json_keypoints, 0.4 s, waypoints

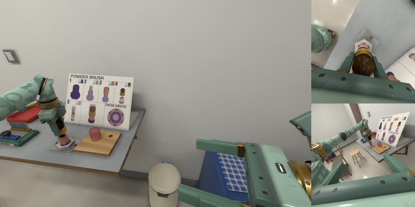R 343 13 1141, 12 97 -21, 98 -15 -14, 110. L 483 601 948, -2 0 -100, 84 55 -1, 48. Base. Camera 177 30 1341, 83 29 -48, 33 -94 0
{"right": {"points": [328.3, -103.2, 1166.2, 278.9, 22.9, 1149.7, 406.1, 3.4, 1131.5]}, "left": {"points": [484.8, 600.5, 1068.3, 511.0, 619.5, 947.8, 454.0, 582.0, 948.8]}, "base": [0.0, 0.0, 0.000]}

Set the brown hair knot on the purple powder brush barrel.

{"right": {"points": [328.1, -103.2, 1166.2, 278.7, 22.9, 1149.7, 406.0, 3.4, 1131.6]}, "left": {"points": [483.7, 600.0, 1055.8, 505.9, 616.5, 935.5, 457.1, 584.4, 936.3]}, "base": [0.1, -0.1, 0.000]}
